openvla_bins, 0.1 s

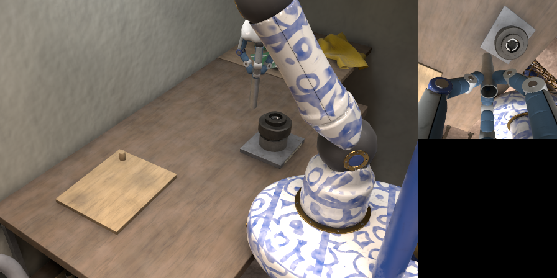R 120 -174 1173, -2 81 59, 84 33 -43, 16, tips 0 -14 146, 14 8 146, -15 8 146. Base. Camera 817, 1 -80 -60

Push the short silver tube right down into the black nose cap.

142 131 133 128 133 132 2 128 128 128 128 128 128 128 128 128 128 128 128
